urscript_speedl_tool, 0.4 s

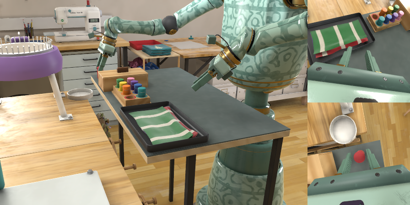R -257 375 1451, -35 93 -14, -36 0 93, 41. L 143 304 970, -69 71 16, 24 1 97, 39. Base. Camera 427, 0 35 94, 100 -1 0

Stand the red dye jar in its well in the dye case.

speedl(in_tool([-0.003, 0.000, 0.009, 0.00, 0.00, 0.00]), a=5) # right
rq_move(161) # right
speedl(in_tool([0.000, 0.000, 0.000, 0.00, 0.00, 0.00]), a=5) # left
rq_move(165) # left
set_base([0.000, 0.000, 0.000])
